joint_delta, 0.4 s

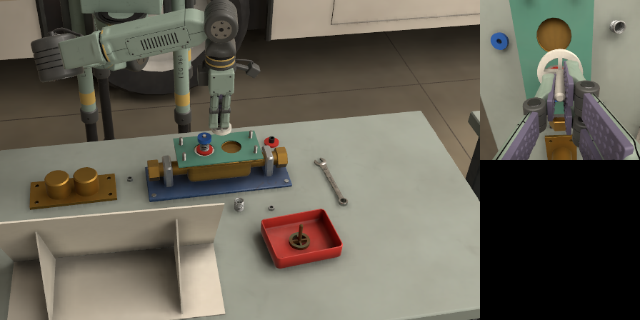R joints 23 114 -66 105 -60 105 -6, 560 247 184, 0 -1 -100, 99 12 0, 7. Torso joints 603. Base. Camera 1814 241 1130, -76 3 -65, 2 100 3

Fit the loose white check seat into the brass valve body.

R467469450542459449508493 B500500500
